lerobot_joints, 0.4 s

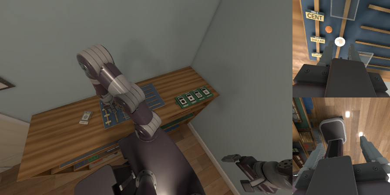R joints -3 -11 25 126 0 41 3, 303 -174 192, 0 0 -100, 0 -100 0, 94. L joints 112 32 7 126 0 15 -29, -60 484 57, 0 0 -100, 99 -12 0, 40. Torso joints 734. Base. Head 59 56. Camera -23 62 737, 29 47 -83, 85 -52 0
{"right_j1.pos": -3.2, "right_j2.pos": -10.9, "right_j3.pos": 24.8, "right_j4.pos": 125.7, "right_j5.pos": 0.0, "right_j6.pos": 40.5, "right_j7.pos": 3.2, "right_grip.pos": 100, "left_j1.pos": 112.1, "left_j2.pos": 32.1, "left_j3.pos": 7.0, "left_j4.pos": 125.6, "left_j5.pos": 0.2, "left_j6.pos": 15.0, "left_j7.pos": -29.1, "left_grip.pos": 42, "t1.pos": 734.0, "forward.pos": 0.0, "left.pos": 0.0, "turn_left.pos": 0.0, "pan.pos": 58.7, "tilt.pos": 56.3}

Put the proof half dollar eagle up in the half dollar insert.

{"right_j1.pos": -3.3, "right_j2.pos": -11.0, "right_j3.pos": 24.7, "right_j4.pos": 125.7, "right_j5.pos": 0.0, "right_j6.pos": 40.6, "right_j7.pos": 3.3, "right_grip.pos": 100, "left_j1.pos": 112.4, "left_j2.pos": 33.0, "left_j3.pos": 7.2, "left_j4.pos": 125.0, "left_j5.pos": 0.2, "left_j6.pos": 14.4, "left_j7.pos": -29.4, "left_grip.pos": 42, "t1.pos": 734.0, "forward.pos": 0.0, "left.pos": 0.0, "turn_left.pos": 0.0, "pan.pos": 58.6, "tilt.pos": 56.3}
